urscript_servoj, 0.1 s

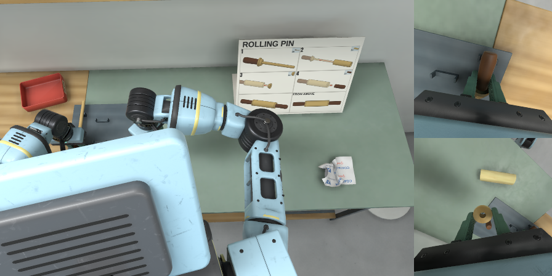R joints 92 25 -76 97 -100 100 -144, 469 -96 196, 0 -1 -100, -54 84 -1, 38. L joints 90 22 -99 58 87 -71 23, 585 193 25, 0 -1 -100, 25 97 -1, 23. Torso joints 491. Base. Camera 75 -150 1097, 35 -10 -93, -28 -96 0
servoj([1.6095, 0.4436, -1.3282, 1.6940, -1.7436, 1.7472, -2.5046]) # right
rq_move(167) # right
servoj([1.5792, 0.3863, -1.7352, 1.0203, 1.5186, -1.2320, 0.4084]) # left
rq_move(201) # left
set_torso([0.491])
set_base([0.000, 0.000, 0.0000])

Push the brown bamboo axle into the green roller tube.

servoj([1.6096, 0.4437, -1.3283, 1.6948, -1.7435, 1.7474, -2.5039]) # right
rq_move(255) # right
servoj([1.6176, 0.4202, -1.7211, 1.0928, 1.5196, -1.2730, 0.4329]) # left
rq_move(255) # left
set_base([0.000, 0.000, -0.0001])
